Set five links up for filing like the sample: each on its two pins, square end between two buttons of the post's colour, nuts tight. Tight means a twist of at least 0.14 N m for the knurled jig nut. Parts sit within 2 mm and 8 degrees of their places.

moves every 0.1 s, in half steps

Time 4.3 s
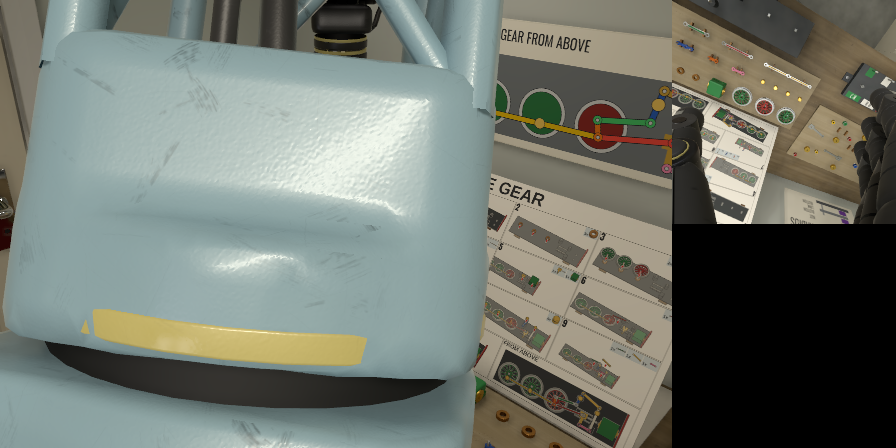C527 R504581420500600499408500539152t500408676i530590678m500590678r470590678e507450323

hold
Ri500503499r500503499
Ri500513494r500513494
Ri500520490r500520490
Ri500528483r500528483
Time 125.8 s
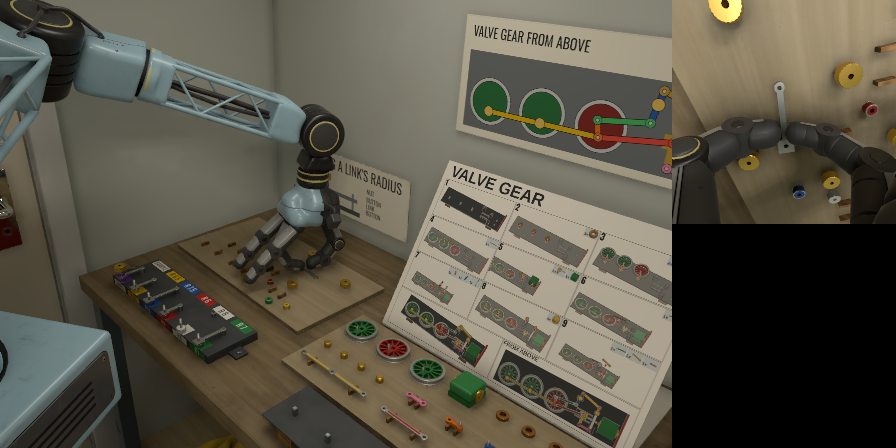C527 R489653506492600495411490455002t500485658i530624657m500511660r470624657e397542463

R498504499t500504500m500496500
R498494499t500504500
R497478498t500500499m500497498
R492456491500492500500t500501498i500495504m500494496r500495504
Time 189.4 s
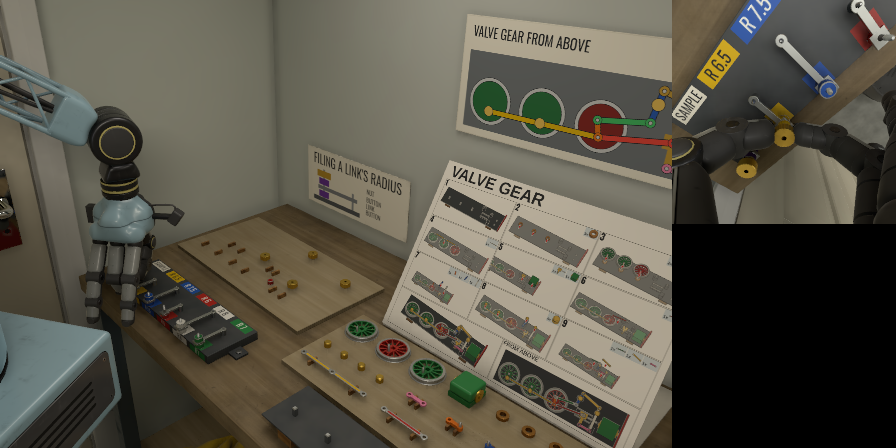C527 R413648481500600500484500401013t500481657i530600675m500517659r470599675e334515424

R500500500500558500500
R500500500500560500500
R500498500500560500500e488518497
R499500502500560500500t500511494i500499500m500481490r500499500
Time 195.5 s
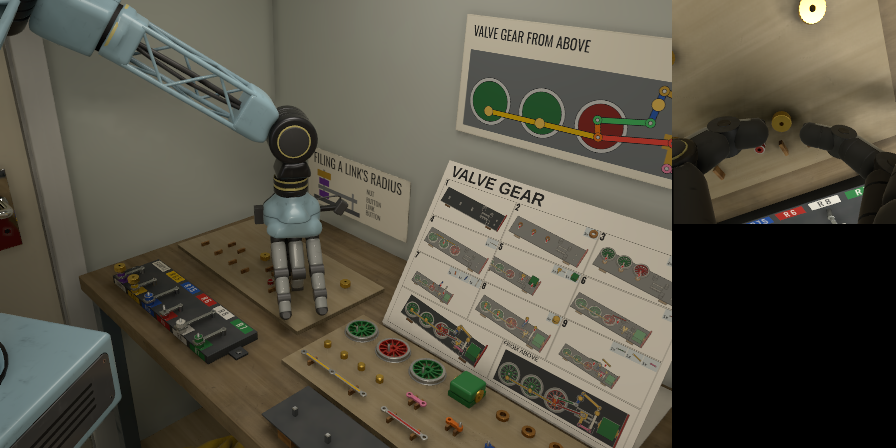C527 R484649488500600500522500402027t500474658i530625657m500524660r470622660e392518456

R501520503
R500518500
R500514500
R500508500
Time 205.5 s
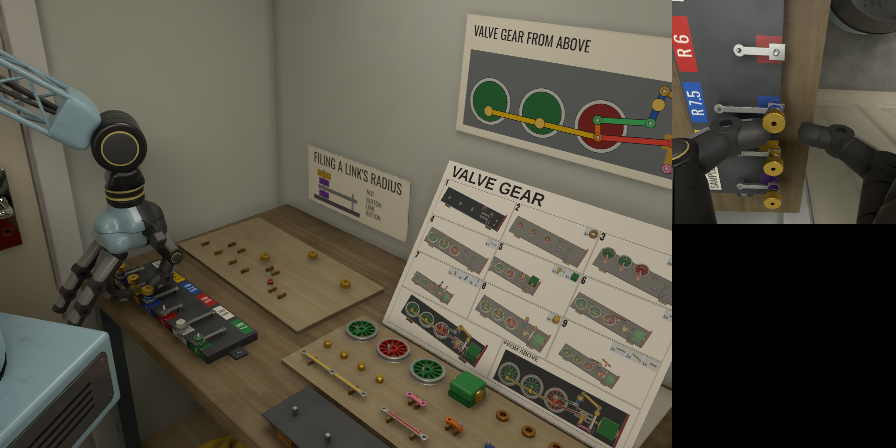C527 R420647471501600500427501432026t500473659i530625657m500523660r470624657e338510425

R544502500e526506527
R514500543
R466500538
R450498503
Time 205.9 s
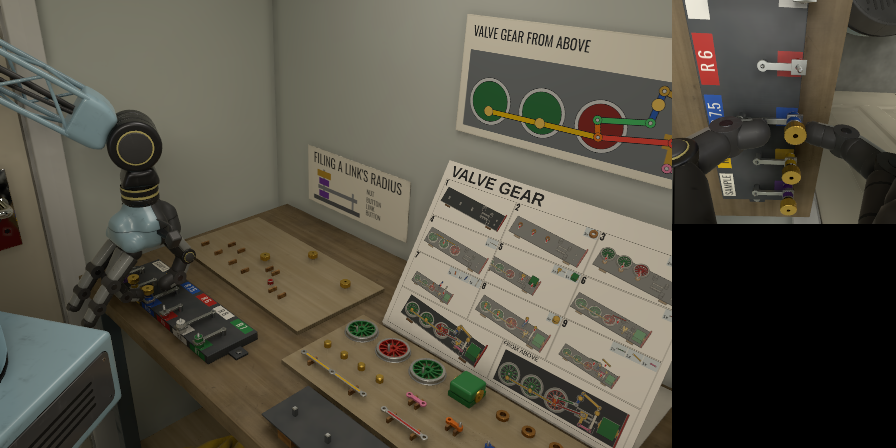C527 R424647473500600500427500432029t500475658i530625657m500527662r470624657e340511427

R493498461
R539500453e516492509
R547502499e526508527
R514500543e515516522
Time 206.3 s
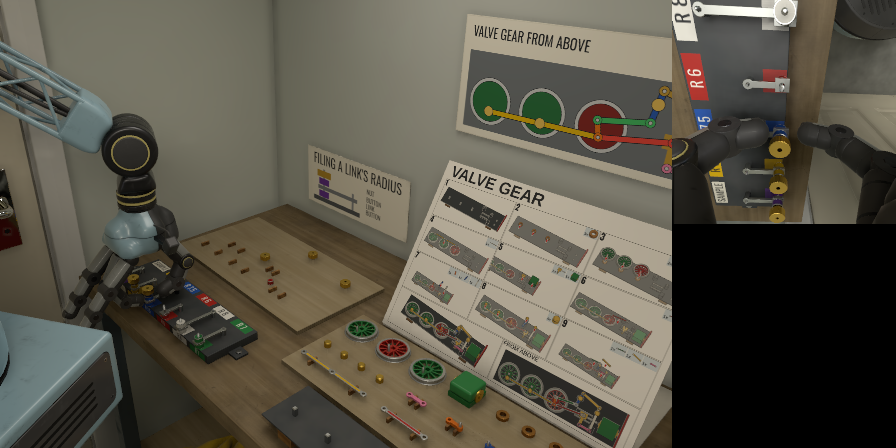C527 R425647469500600500426500432024t500475658i530625657m500522660r470624657e341510428

R465500537e484508491
R450500503e469496470
R494500459e488492484
R540498454
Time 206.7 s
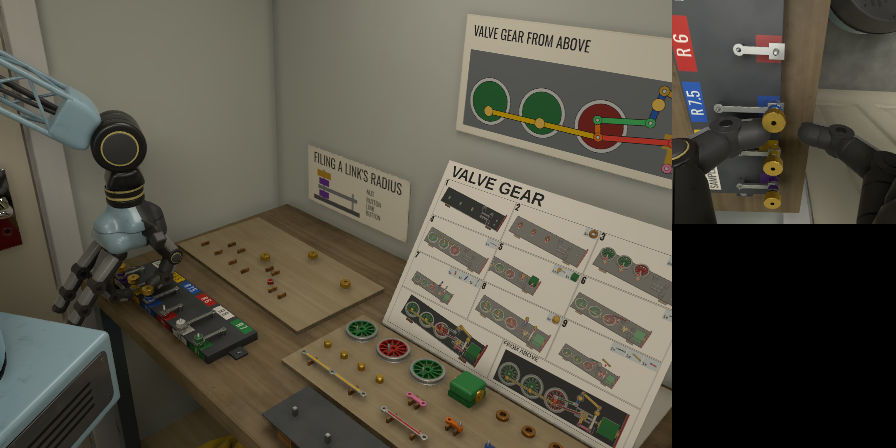C527 R418647472500600500427500432024t500475658i530625657m500523661r470624657e338510425

R547500499
R514500543
R465502537
R449500505
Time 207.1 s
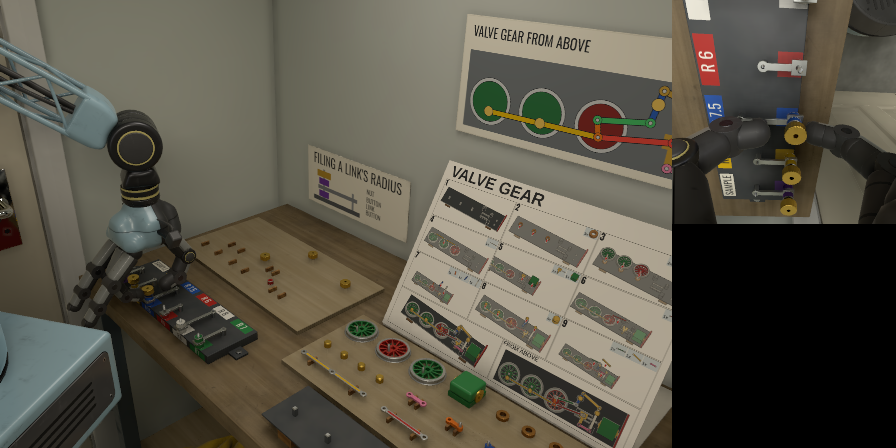C527 R422647474500600500427500432027t500475658i530625657m500526661r470624657e340511427

R493498461e485492482
R539500453e514494508
R545502498e526506527
R514500543e515516522
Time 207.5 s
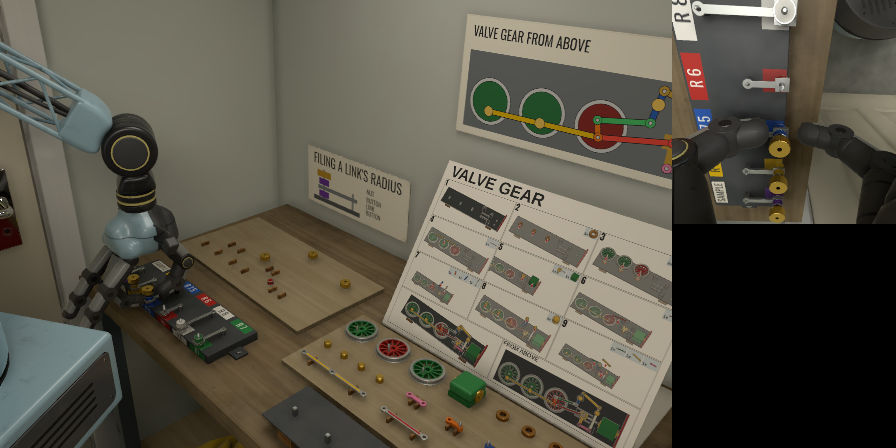C527 R424647468500600500426500432025t500474659i530625657m500522660r470624657e341510427

R466500538
R450500503
R494498459
R538498443
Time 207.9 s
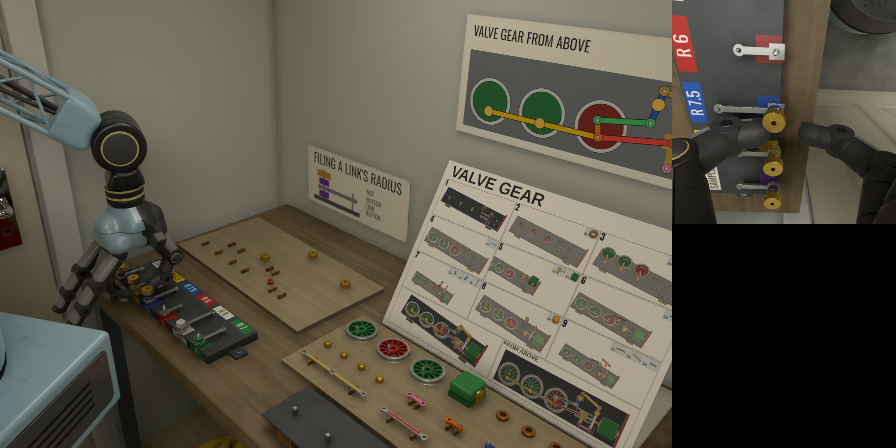C527 R420647471501600500427501432026t500473659i530625657m500523660r470624657e338510425

R537502457
hold
hold
hold
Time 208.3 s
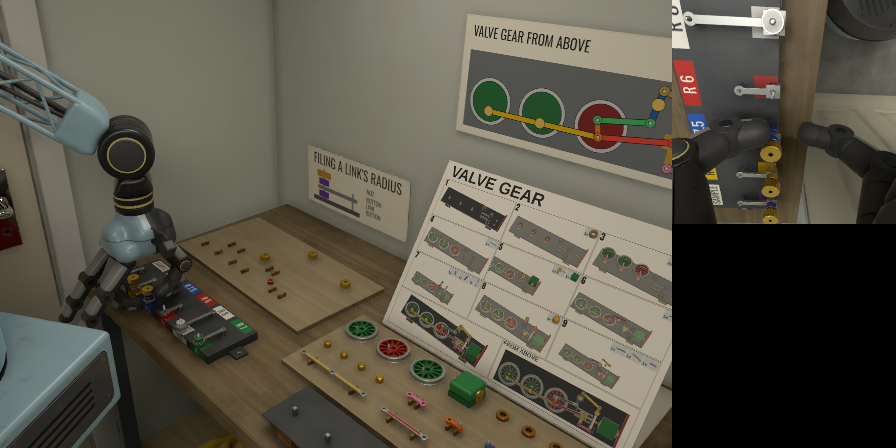C527 R424647465500600500426500432023t500475658i530625657m500522660r470624657e340509426

hold
R508498535e506514513
R509498565e510524522
R477500547e489514498
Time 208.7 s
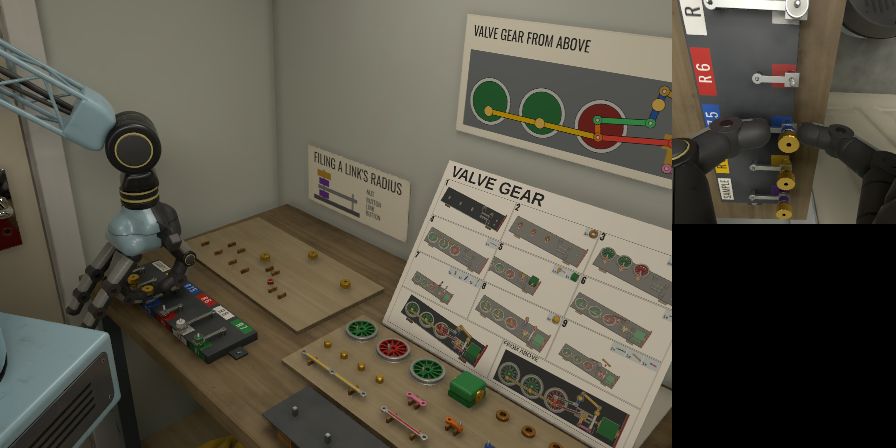C527 R425647472500600499427500432027t500476658i530625657m500526661r470624657e341511428

R447500508e469496470
R480500467m500493498e484488479
R534500450m500498499e513488505
R548500489e525502524
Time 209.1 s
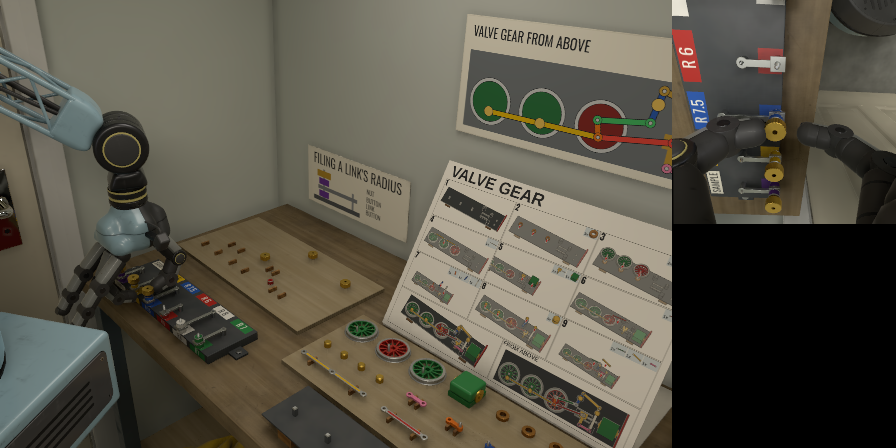C527 R422647469500600500427500432025t500473659i530625657m500522660r470624657e339510426

R523500536
R474500541
R447500511
R482498467m500495499
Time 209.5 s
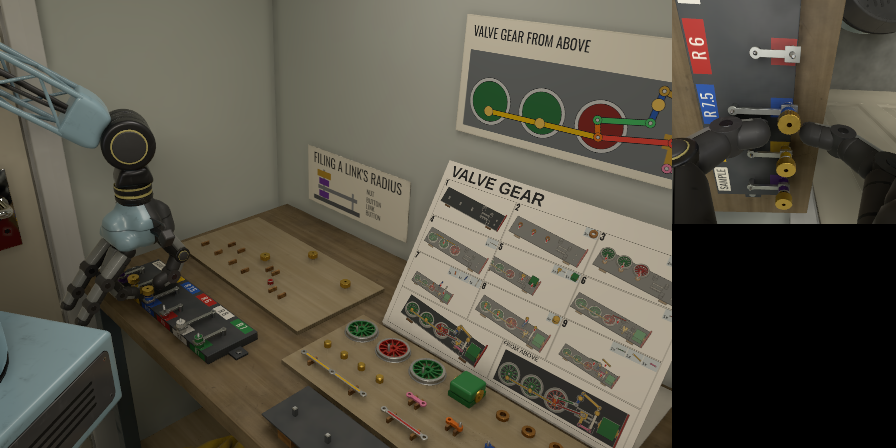C527 R420647473500600500427500432024t500475658i530625657m500523660r470624657e338511426

R533500447e511490504
R548502489e525504524
R525500537e520516525
R476498542e492510498
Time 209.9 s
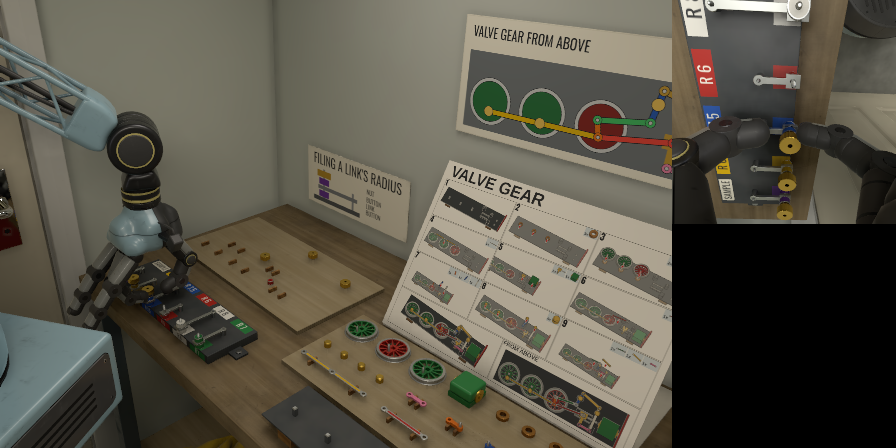C527 R425647471500600500427500432026t500475658i530625657m500525661r470624657e341511428

R447500511m500497499e468500472
R481500468m500495498
R532500449
R548500489
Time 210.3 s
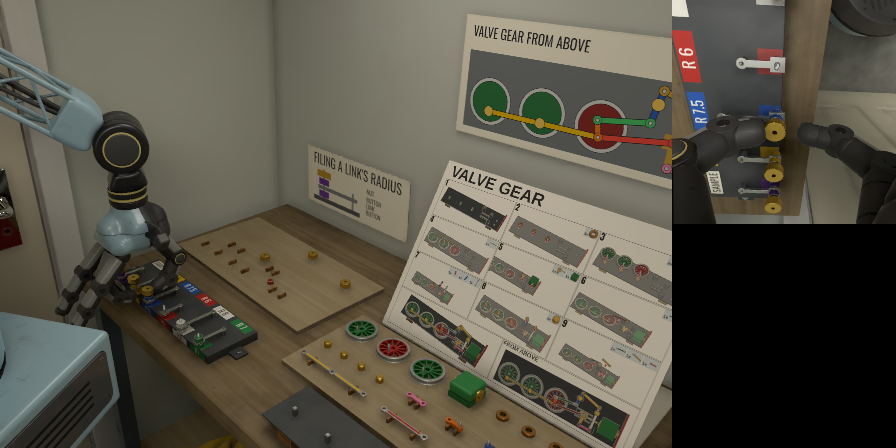C527 R422647469500600500427500432026t500473659i530625657m500522660r470624657e339510426

R525500537
R474500541e489514498
R446500510m500497499e464504470
R481500468m500495498e483492478
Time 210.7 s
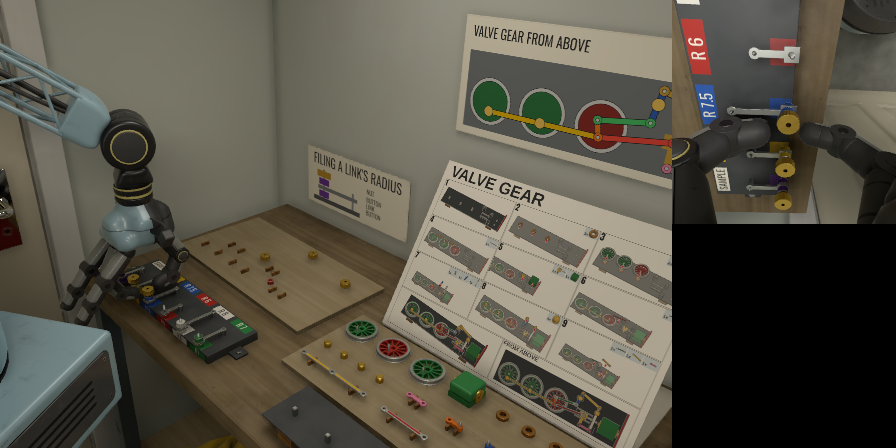C527 R421647474500600500427500432025t500475658i530625657m500524661r470624657e338511426

R534500450e516486505
R548500489m500499500e527500525
R525498537e520514525
R476500542e491512499
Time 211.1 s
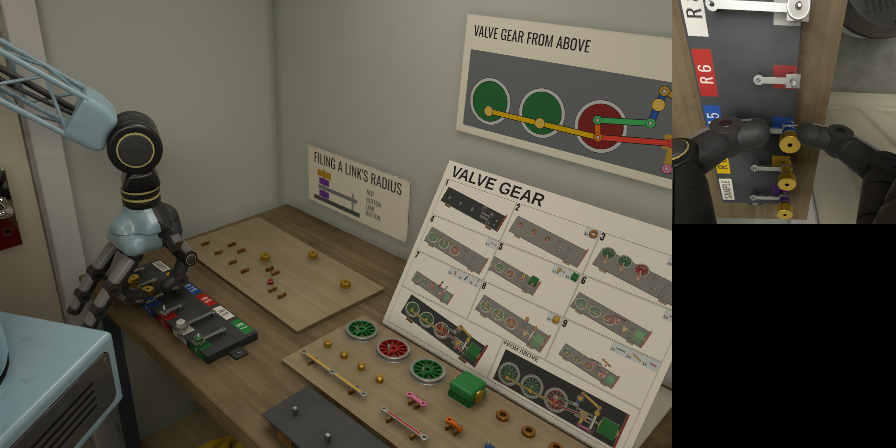C527 R425647471500600500427500432026t500475658i530625657m500525661r470624657e341511428

R447500511e469498470
R481500468e483490478
R533500447e513488505
R548500489e527500525
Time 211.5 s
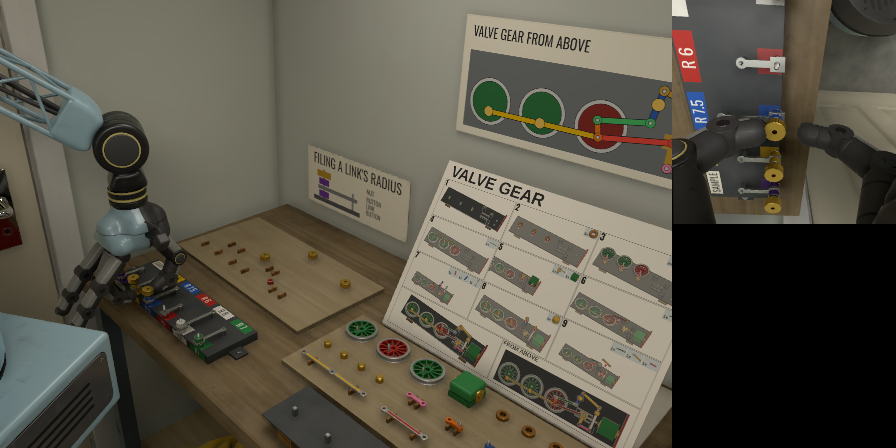C527 R422647468500600500427500432026t500473659i530625657m500522660r470624657e339510426

R525500537e522512526
R474500541e492510498
R446500510m500497499e467498469
R481498468m500495498e483490478
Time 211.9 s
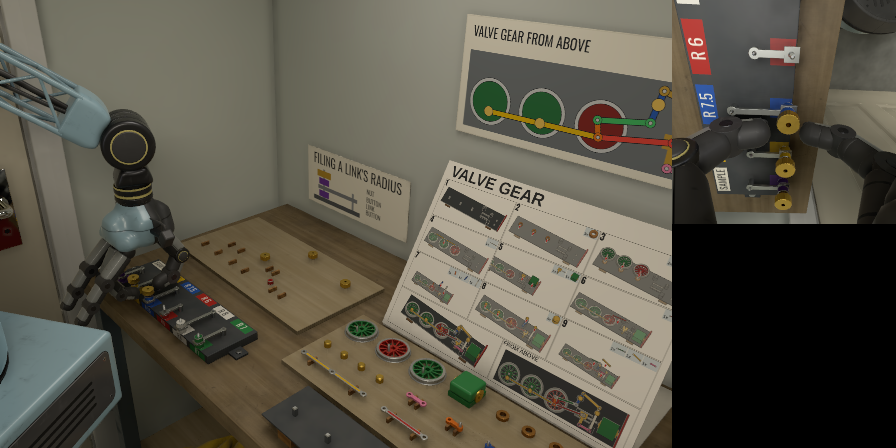C527 R419647473500600500427500432024t500475658i530625657m500523660r470624657e338511425

R534498450e513488505
R548502489e529500526
R525500537t500504498e522514526
R476500542t500502499e492512498
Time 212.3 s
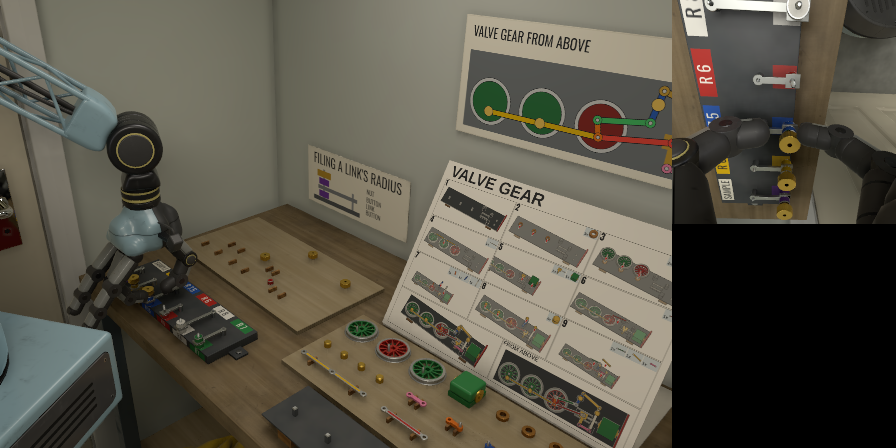C527 R425647471500600500427500432026t500475658i530625657m500525660r470624657e341511429

R447500511t500501500m500497500e469498470
R481500468m500495499e483490478
R533498447e511488504
R548500489e527500525
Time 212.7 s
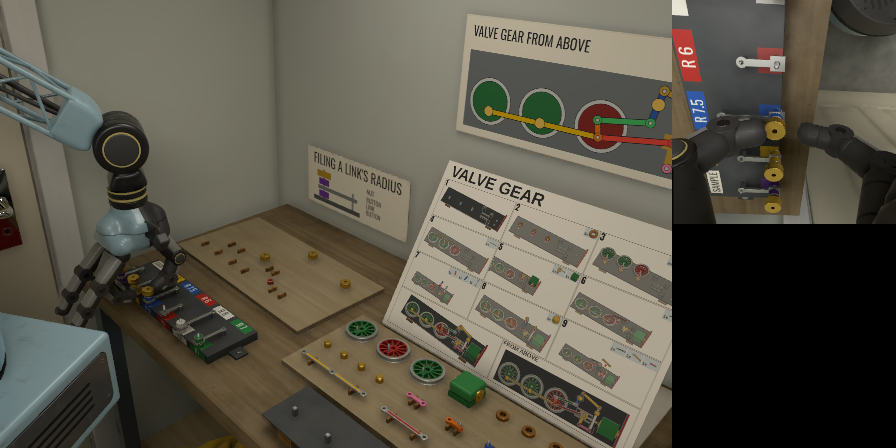C527 R422647469500600500427500432026t500473659i530625657m500522660r470624657e339510425

R525500537e522514526
R476502542e491512499
R446500513e469498470
R481500468m500494498e483490478
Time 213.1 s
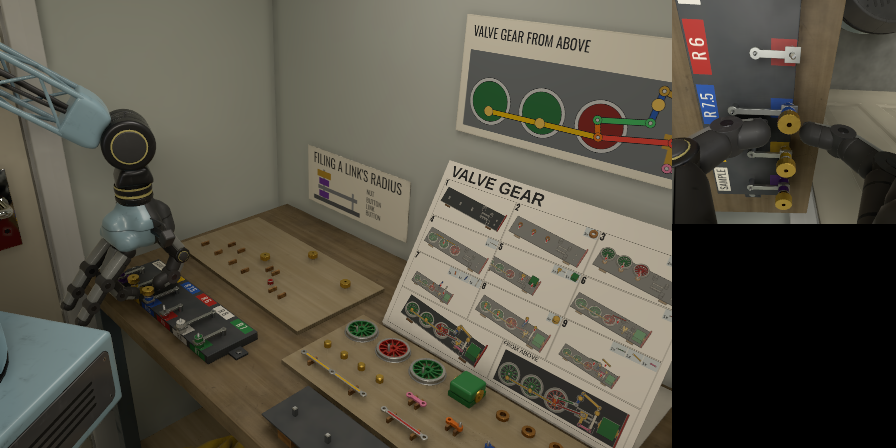C527 R420647473500600500427500432024t500476658i530625657m500523661r470624657e338511426

R533500447m500499499e511488504
R549500487e527500525
R525500537t500504498e522512526
R476500542t500501499e492510498
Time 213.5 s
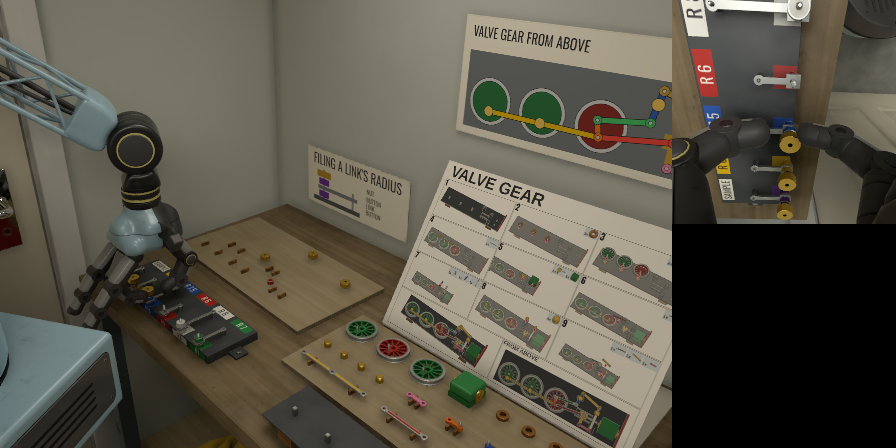C527 R425647470500600500426500432024t500475658i530625657m500522660r470624657e341511429

R446500510e467498469
R481498468m500494499e483490478
R531498446m500498500e511484502
R536504474e517498514
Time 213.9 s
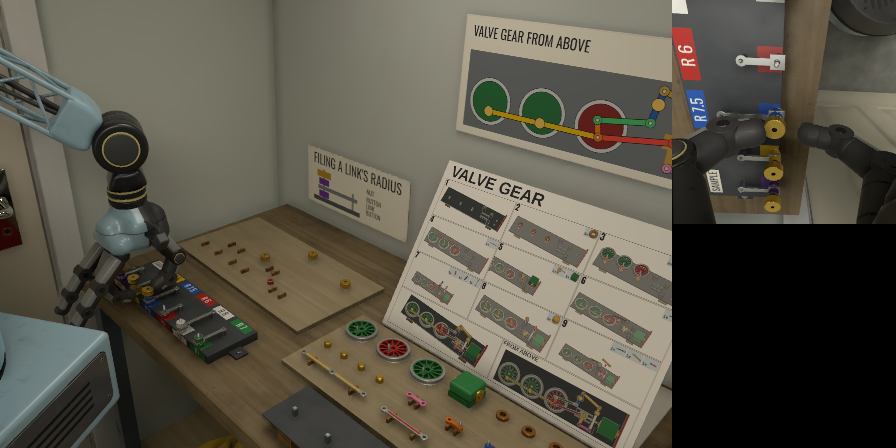C527 R422647469501600500427500432026t500472659i530625657m500522660r470624657e339510425

R506504513499494502500t500504499e507508511
R492504526500464500500e503504506
R497502512500434500500t500501500e508492502
R503498499502420501500e513482501
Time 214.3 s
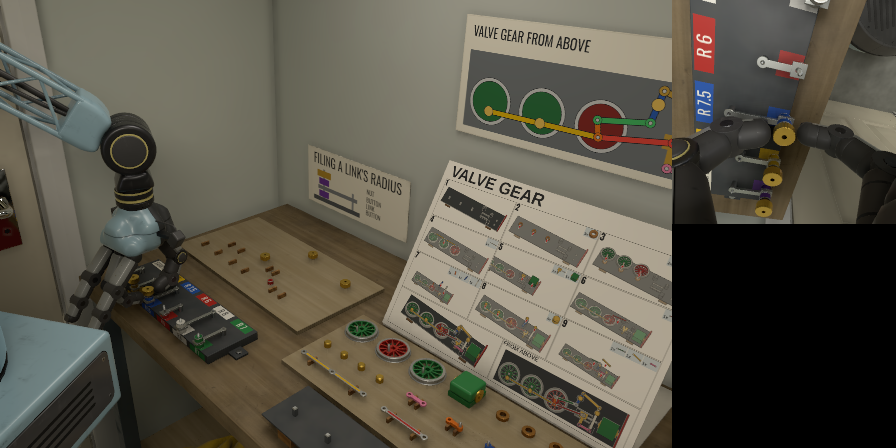C527 R423648471500600500446500416023t500476658i530625657m500522660r470624657e341510427

R501500498502416501500
R500500500500416500500
R502498501500432500500e511486502
R501498498500464500500
